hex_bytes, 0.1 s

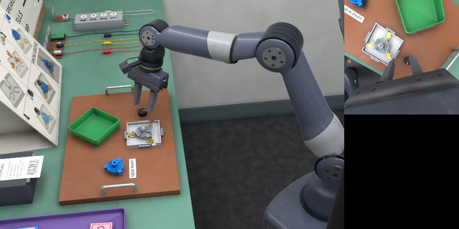R -124 858 1054, -22 97 -15, -79 -9 60, 42. Base. Camera 934, -3 65 76, 100 5 0

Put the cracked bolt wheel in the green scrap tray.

8487777EC75E9459449F3800800800
